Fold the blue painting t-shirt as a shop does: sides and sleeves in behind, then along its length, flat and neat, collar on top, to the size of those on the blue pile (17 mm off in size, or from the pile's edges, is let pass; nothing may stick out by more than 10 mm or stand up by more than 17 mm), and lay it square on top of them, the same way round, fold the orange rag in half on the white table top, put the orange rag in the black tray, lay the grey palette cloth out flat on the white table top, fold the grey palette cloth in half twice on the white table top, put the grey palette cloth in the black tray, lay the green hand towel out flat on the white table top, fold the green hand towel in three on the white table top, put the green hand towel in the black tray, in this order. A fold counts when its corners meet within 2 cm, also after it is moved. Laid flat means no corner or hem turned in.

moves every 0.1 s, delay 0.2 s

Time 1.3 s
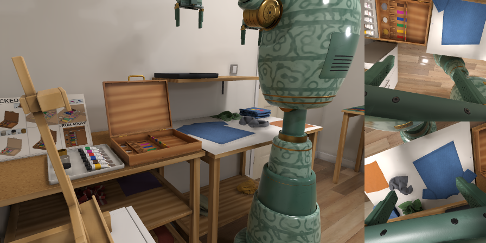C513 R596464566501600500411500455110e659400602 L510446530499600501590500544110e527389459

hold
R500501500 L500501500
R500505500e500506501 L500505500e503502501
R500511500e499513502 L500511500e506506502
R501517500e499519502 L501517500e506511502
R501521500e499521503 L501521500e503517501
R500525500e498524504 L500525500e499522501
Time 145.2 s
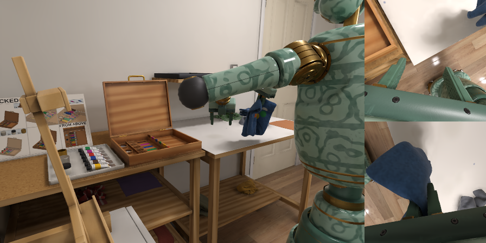C513 R602547542483595526450469580009e680511544 L546556497507588547599500485070e511512406

hold
hold
hold
R502498499498507501500
R503497498497514503500
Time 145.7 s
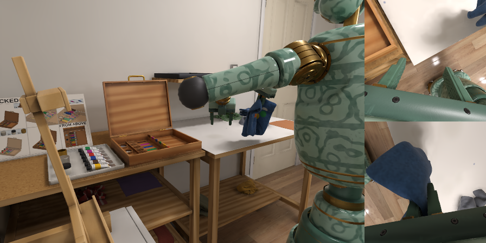C513 R602547542483595526450469580009e680511544 L546556497507588547599500485070e511512406

R504496498497516504500
R505496498497516505500
R505496498497517505500e504498501
R504497498497517505500
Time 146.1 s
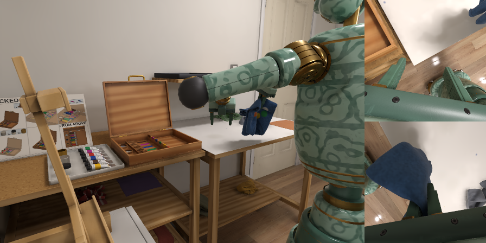C513 R604546541484595526467470589009e681509545 L546556497507588547599500485070e511512406

R504497498497517504500
R504496499497517504500
R504496499497517505500
R504497498497517505500
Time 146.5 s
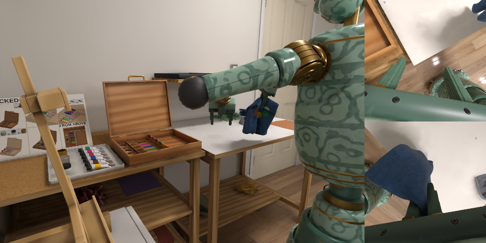C513 R605545541484595526492472596009e683507545 L546556497507588547599500485070e511512406

R505497498497517505500
R504496498497517505500
R504496498497517505500
R504497498497517504500
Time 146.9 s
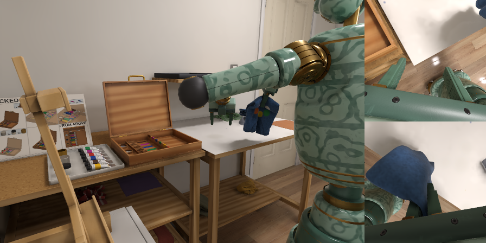C513 R607544540484595526518477596009e684504546 L546556497507588547599500485070e511512406

R504497499497516504500
R504496499497516505500
R504496498497517505500
R504497498497517505500
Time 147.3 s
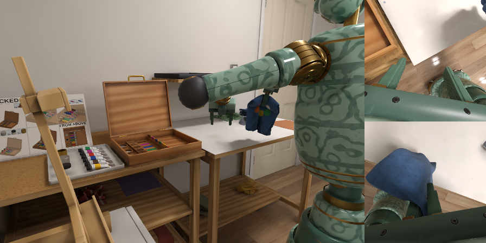C513 R609542540484595526543483589009e686502547 L546556497507588547599500485070e511512406

R504497498497516505500
R504496498497517505500
R505496499497517504500
R505496499497517504500
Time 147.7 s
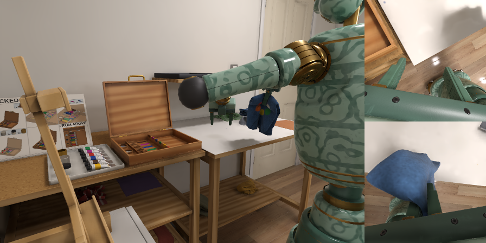C513 R610541539483595526564491576008e688499547 L546556497507588547599500485070e511512406

R504496498497517505500
R504497498497517505500
R504497499497516505500
R503498499498516505500
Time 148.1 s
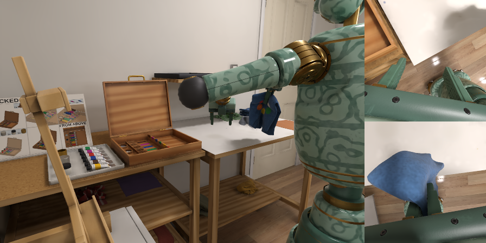C513 R612540538483595526582499558008e689496547 L546556497507588547599500485070e511512406

R503499499498516506500e504501500
R503499500497517506500
R504498500497517506500
R504498499498516506500
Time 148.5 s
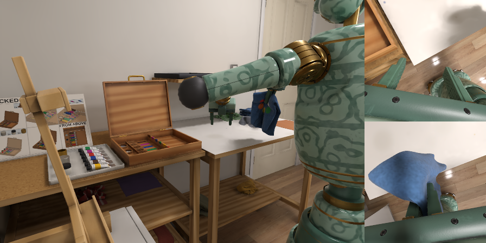C513 R613539538482595527593507536008e691494548 L546556497507588547599500485070e511512406

R503498499498516506500
R503498500497517506500
R503498500497517506500
R504499500498516506500
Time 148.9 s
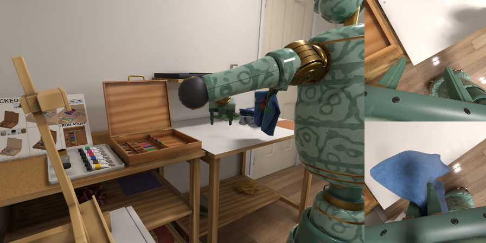C513 R615539538480594528598517512008e693493548 L546556497507588547599500485070e511512406

R504499499498516506500
R504499499497516506500
R503498500497517506500
R503498500497517506500
